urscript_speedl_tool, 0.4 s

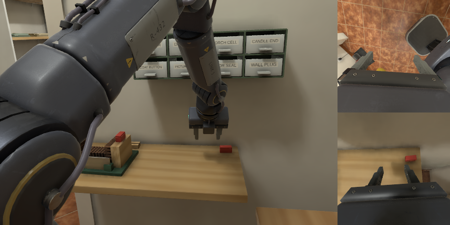R 110 313 776, 6 80 60, 100 0 -10, 56. L -600 142 480, -1 100 9, 63 8 -78, 110. Camera 395, -1 29 96, 100 4 0

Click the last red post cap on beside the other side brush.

speedl(in_tool([-0.003, 0.137, 0.063, 0.02, 0.04, -0.05]), a=5) # right
rq_move(125) # right
speedl(in_tool([0.001, 0.001, 0.000, 0.00, 0.00, 0.00]), a=5) # left
rq_move(0) # left
